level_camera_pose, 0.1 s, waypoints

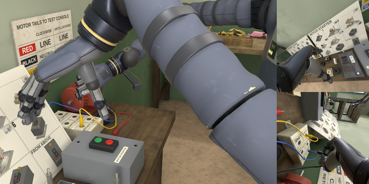R -204 362 829, -85 52 9, -16 -10 -98, 0, tips 18 36 106, 18 57 108, 6 45 63, -10 43 56, -22 42 51. L -114 208 401, 0 100 0, 100 0 -3, 96, tips 15 12 123, 21 -106 124, 4 -106 125, -13 -107 122, -28 -104 102. Base. Camera 1275, 0 39 92, 100 -1 0
R449591457415552509484490402000t500500500i500500500m500500500r500500500l500500500 L471552350500600500600500497096t500500500i500500500m500500500r500500500l500500500 B500500500

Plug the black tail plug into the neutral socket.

R443596459412547507489495401000t501509495i502491495m500499500l501499501 L472552350 B500500501
